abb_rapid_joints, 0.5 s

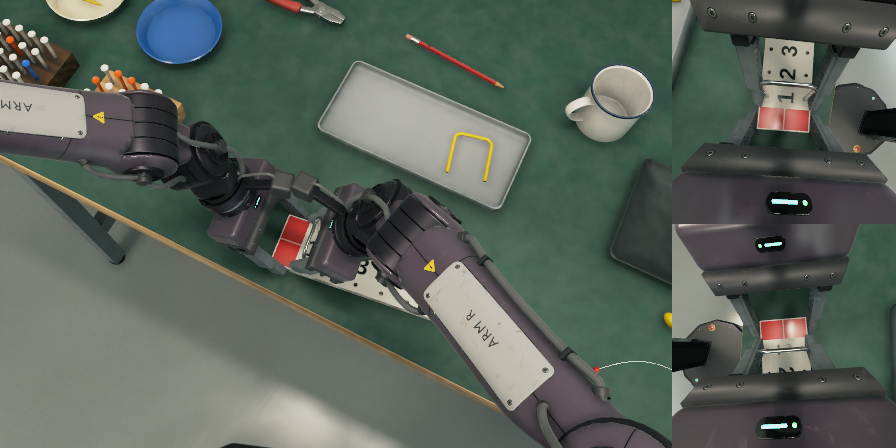R joints 104 -7 -128 73 -23 33 81, 477 186 874, -15 48 -87, 95 31 0, 59. L joints -53 125 22 112 -21 18 71, 467 217 859, 16 -48 -86, -95 -31 0, 74. Torso joints 697. Camera 265 -6 1700, 29 20 -94, 61 -80 1
T_ROB_R: MoveAbsJ [103.7,-6.8,-127.7,73.2,-22.5,32.6,80.8], vmax, fine, tool0;
T_ROB_R: g_MoveTo 58.8;
T_ROB_L: MoveAbsJ [-53.1,125.1,21.8,112.1,-20.6,17.5,70.8], vmax, fine, tool0;
T_ROB_L: g_MoveTo 74.4;
Set_torso [697.0];

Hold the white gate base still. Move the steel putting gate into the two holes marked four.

T_ROB_R: MoveAbsJ [106.3,-5.8,-126.0,74.7,-24.0,33.8,81.4], vmax, fine, tool0;
T_ROB_R: g_MoveTo 48.8;
T_ROB_L: MoveAbsJ [-53.3,125.0,21.7,111.9,-20.5,17.6,70.7], vmax, fine, tool0;
T_ROB_L: g_MoveTo 64.6;
